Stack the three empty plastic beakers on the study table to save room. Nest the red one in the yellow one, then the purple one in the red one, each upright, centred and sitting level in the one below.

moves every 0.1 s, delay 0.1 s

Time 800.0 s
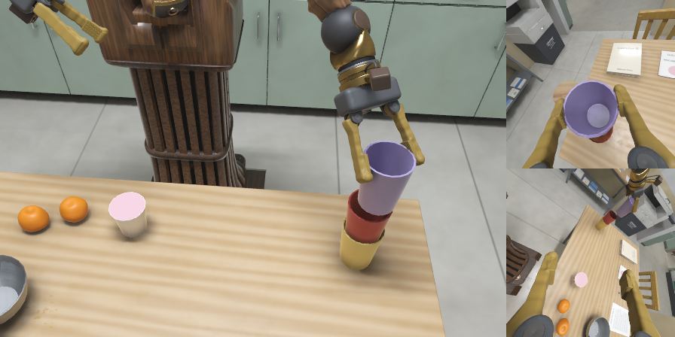C547 R434607421573564476502462408100e331566479 L552626365530563428408500462073e497544454

L499525508500501500500
L500524504
L500523503
L500523502
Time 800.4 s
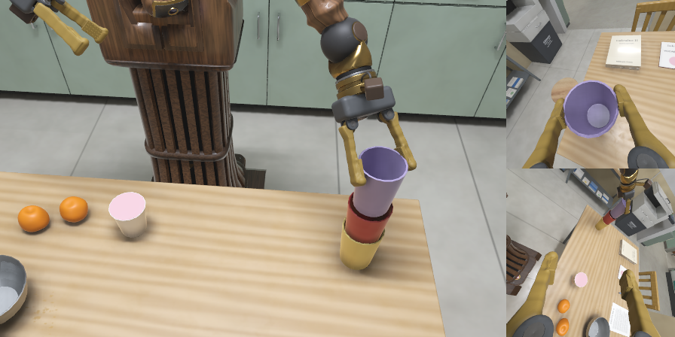C547 R435607421573564476502462408100e331566479 L552634369528563428407500464073e494549450

L500522502
L500519502
L500513502
hold
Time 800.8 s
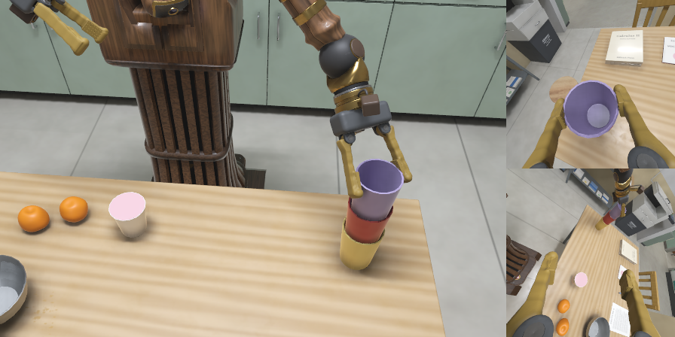C547 R435607421573564475502462408100e331566479 L553641369528563428407500464073e492555446

hold
hold
hold
L499504502500501500526
